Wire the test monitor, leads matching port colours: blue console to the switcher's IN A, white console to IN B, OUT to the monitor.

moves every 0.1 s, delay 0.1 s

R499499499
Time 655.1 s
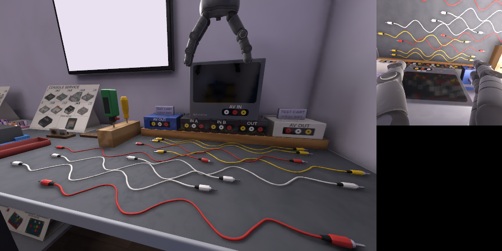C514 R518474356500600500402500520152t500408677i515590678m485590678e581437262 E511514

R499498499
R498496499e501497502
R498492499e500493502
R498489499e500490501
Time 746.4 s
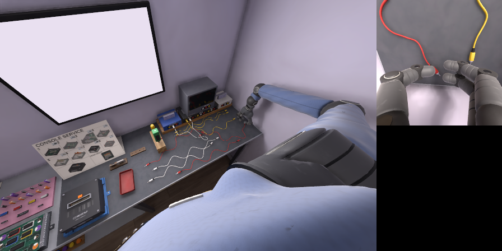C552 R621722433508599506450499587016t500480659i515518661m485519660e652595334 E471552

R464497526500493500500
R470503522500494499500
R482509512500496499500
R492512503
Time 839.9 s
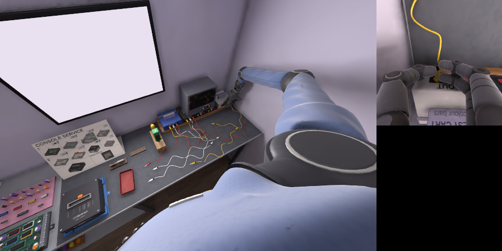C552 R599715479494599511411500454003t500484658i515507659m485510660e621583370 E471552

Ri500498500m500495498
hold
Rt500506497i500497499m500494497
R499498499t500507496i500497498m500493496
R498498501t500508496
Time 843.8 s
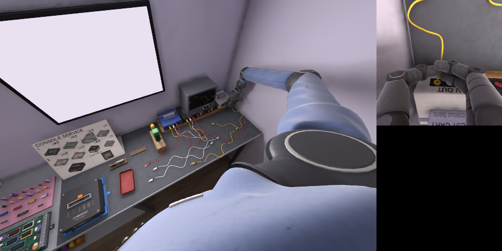C552 R600714476494599511411500455000t500489658i515499656m485513665e625581367 E471552

Rt500517489m500477485
hold
Rt500506497i500499501m500495496
Rt500505498i500500501m500498498
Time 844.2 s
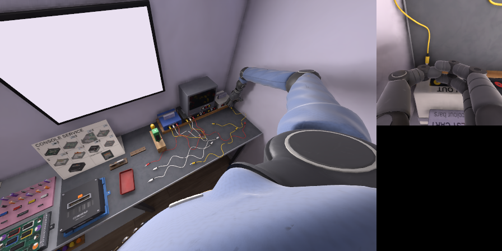C552 R600714476494599511411500455000t500494656i515500655m485502659e624582368 E471552

hold
Rt500507496i500497500m500496496
Rt500506496i500497500m500496496
Rt500505497i500498500
hold
Rt500505496
hold
Rt500503497i500499500m500497497
Rt500501498i500501501m500499498
Rt500500499i500503502m500500499
Rt500498500i500504502m500501499
R500497498t500496501i500505503m500502500
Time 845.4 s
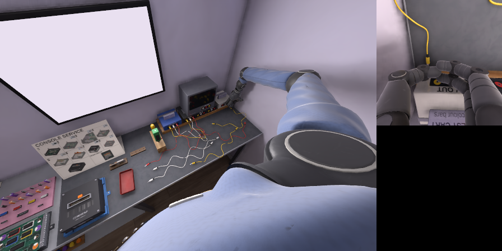C552 R600714476494599511411500455000t500493656i515503656m485504659e624582368 E471552

R500492496t500495501i500507503m500504500
R500485493t500491502i500511503m500509501
R501479484500498500500t500489502i500513502m500513501
R502476472500495500500t500491501
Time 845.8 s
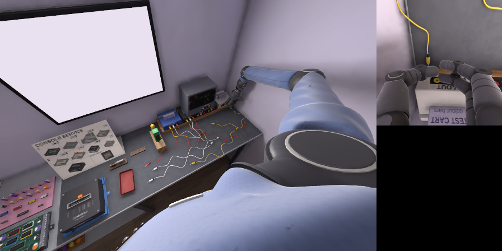C552 R601710474494599511411500454003t500485658i515512660m485510660e627580366 E471552

R498479458500488500500e530481480
R489487447500481500500t500499500i500502500
R471497449499477500500
R454505457499474500500
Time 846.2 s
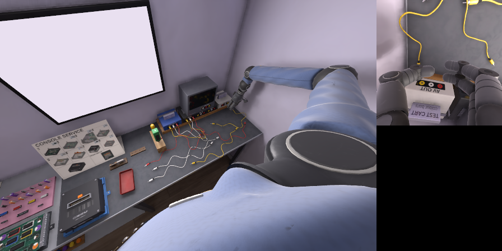C552 R597703456493599510423502437018t500479659i515520660m485519660e641571356 E471552

R443508464499472500500i500499500
R440509465499472500500t500501500
R441511465498472500500
R446515466499473500500e483509514
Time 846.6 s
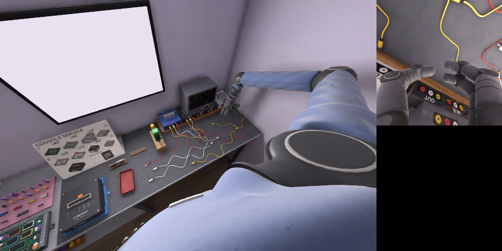C552 R573707440491599507454502411017t500480659i515519660m485519660e641572356 E471552

R458524473499478501500e481513514
R475532484499484501500
R489532492499490500500
R496525496500495500500
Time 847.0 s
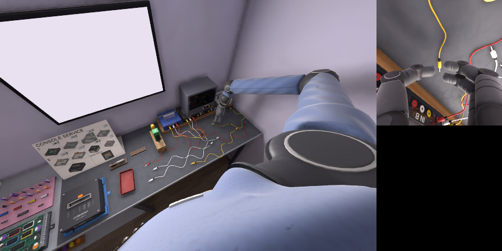C552 R558720431490599502483500401016t500480659i515519660m485519660e635578361 E471552

R499512498
R501503498
hold
hold
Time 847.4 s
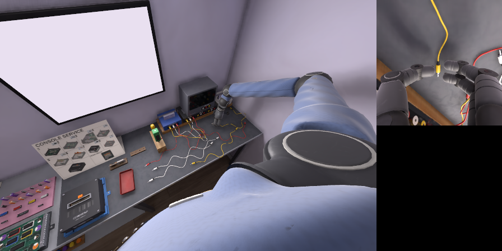C552 R558725431490599502486500401016t500480659i515519660m485519660e632581362 E471552

hold
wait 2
R500498498
hold
hold
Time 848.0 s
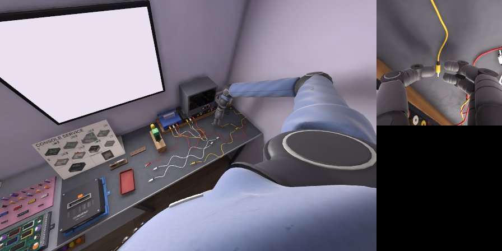C552 R558725431490599502486500401016t500480659i515519660m485519660e632581362 E471552

hold
R500501499500498500500
R499504500500497500500
R499506501500497500500
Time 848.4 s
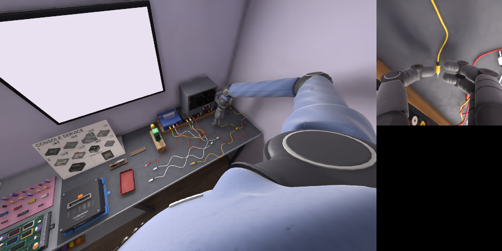C552 R558726431490599502487500401016t500480659i515519660m485519660e632581362 E471552

R499507500500498500500
R499507499500498500500
R499505499
R499503499
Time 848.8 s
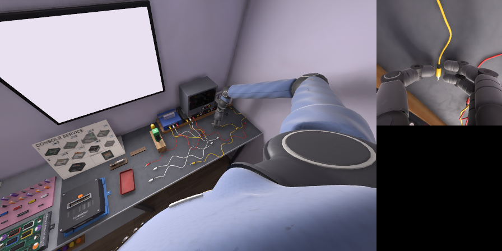C552 R557730431490599501491500400016t500480659i515519660m485519660e630583363 E471552

R500502499
hold
hold
R499498499500501500500t500504500i500496500m500496500
R498497499t500505500i500495500m500495500
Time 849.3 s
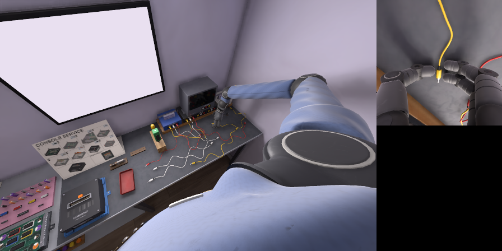C552 R558731431490599501491500400016t500480659i515519660m485519660e630584363 E471552

R498497498500502500500i500495500m500495500
Rt500504500i500495500m500495500
R500498499500501500500t500503500i500495500m500495500
R500498499500502500500t500503500i500495500m500495500
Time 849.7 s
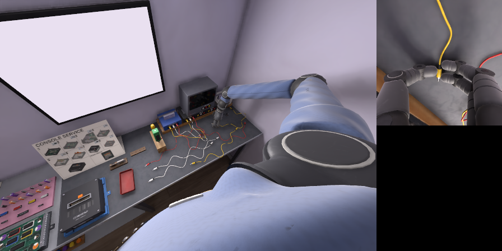C552 R557730431490599501488500401006t500485659i515513660m485514660e630584363 E471552

Rt500499500i500495500m500500499
Rt500503498i500497498m500496498
Ri500497498
Rt500504498
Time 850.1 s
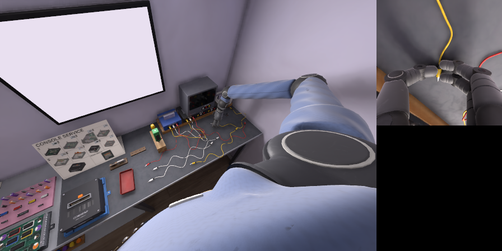C552 R557730432489599501487500401003t500485659i515509661m485512660e630584363 E471552

Rt500504498
R499493499t500505498i500497498m500495498
R498486498501501500500
R496474496501502500500
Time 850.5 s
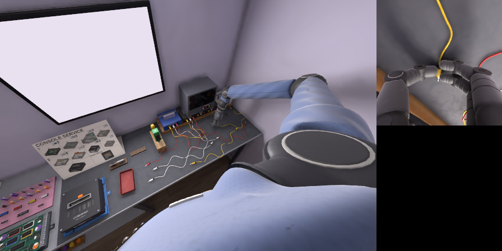C552 R557730431489599501487500401003t500486659i515510660m485512661e630584363 E471552

R493465492500503500500t500506497i500496498m500494497
R484460480499504500500
R476461465499505500500t500507496i500495497m500493497e509486496
R469468452499505500500e508489496
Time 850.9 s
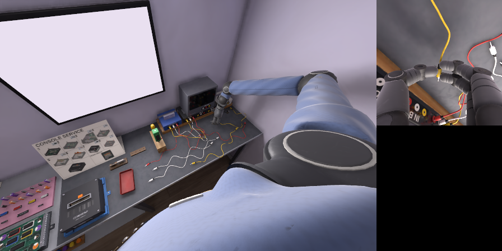C552 R553716427489599502482500402002t500486659i515510660m485512661e635578361 E471552

R465474446499505500500t500508495i500494496m500492496e505495497
R464478444499504500500e501500499
R463479443499504500500e498500502
R465480443499505500500t500510494i500493496m500491495
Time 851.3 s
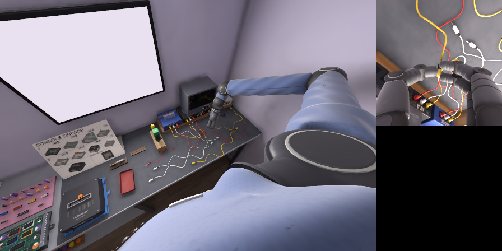C552 R539704406489599503475500403002t500486659i515510660m485512661e638574359 E471552

R464479444499505500500
R464479444498504500500
R464480443498504500500t500511493i500492495m500489494
R464479443499505500500e478507516
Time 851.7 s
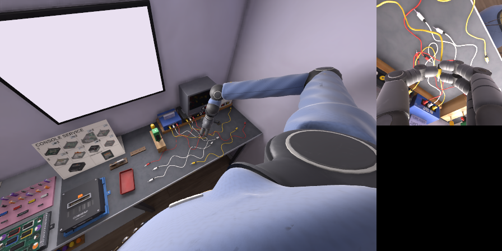C552 R524695382490599503468500405002t500486659i515510660m485512661e634576362 E471552

R467480448499507500500e475505518
R489489483498510500500t500512492i500490494e493500505
R515500522498513500500
R532508546498514500500t500513492m500487493
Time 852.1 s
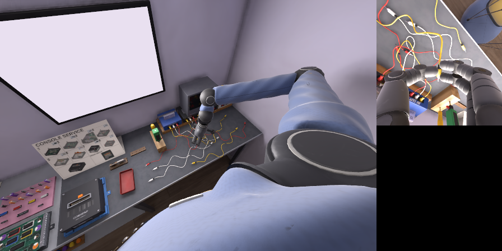C552 R513688365490599504458499409002t500486659i515510660m485512661e627578368 E471552

R537511553499512500500
R533513557499512500500t500514491i500489493
R527514557499513500500
R520517560500516500500t500515491i500488493m500486492e500500500
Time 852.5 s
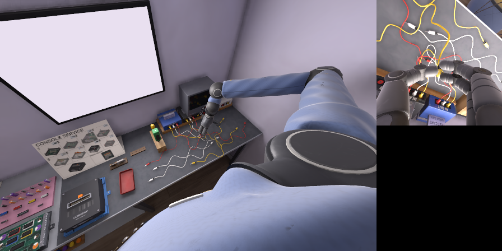C552 R527693387490599503441497419002t500486659i515510660m485512661e635575361 E471552

R512519562501518500500e489504508
R502522560500518500500t500516489i500487492m500485491
R494524558500518500500
R486524549501515499500
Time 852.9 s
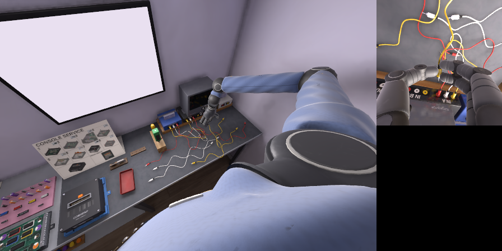C552 R533703414491600503423495437002t500487659i515510661m485513661e631577364 E471552

R480521538501510499500t500517488i500486491m500483490
R480516525502505500500
R483510514502502500500
R490504505
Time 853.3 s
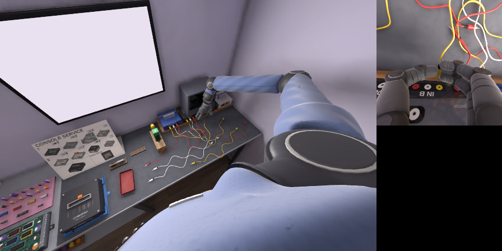C552 R527712432492600504413495450002t500487659i515510661m485513661e618585371 E471552

R495500500
R499499499
hold
R499499499501501500500
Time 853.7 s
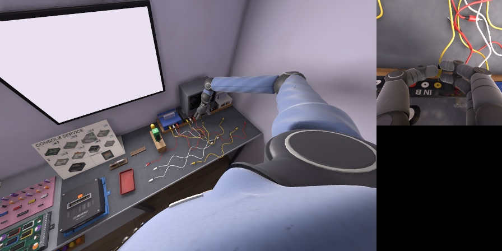C552 R525714434492600505413495451002t500487659i515510661m485513661e615586373 E471552

R498498500
R497497502501501501500
R497497503501502501500
R497498503501502501500
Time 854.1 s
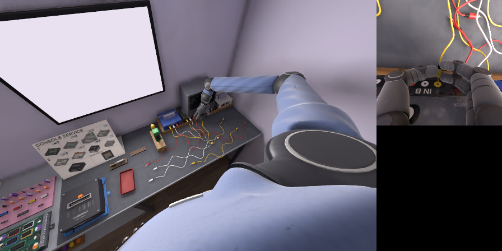C552 R524714435491599506412495452002t500487659i515510661m485513661e615586373 E471552

R497499503
R497500503501501500500e495500503
R497500504
R497499504
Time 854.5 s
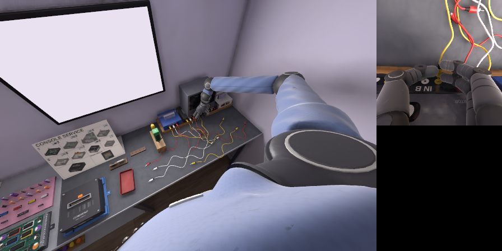C552 R523714437491599507411495454002t500487659i515510661m485513661e614586373 E471552

R496497506
R494498508
R494497510
R494497510
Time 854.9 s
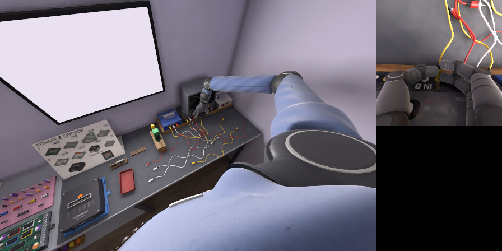C552 R522714439491599507411495454002t500487659i515510661m485513661e613587375 E471552

R494497509
hold
hold
R499497500
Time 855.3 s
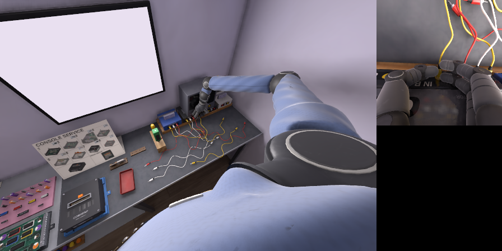C552 R521714441491599507412495453002t500487659i515510661m485513661e611587376 E471552

R501497495
R502497494t500518488i500485491
R501497495
hold
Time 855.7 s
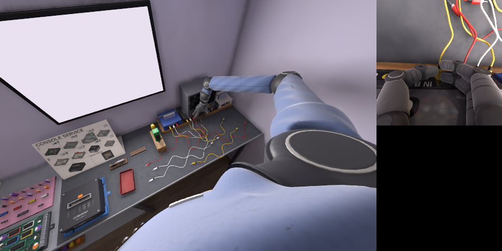C552 R522714439491599508412495454002t500487659i515510661m485513661e613587374 E471552

hold
Rt500516489i500487491m500484491
R500497497501500501500t500507494i500495495m500493494
R500497497500500500500t500497498i500505498m500502497
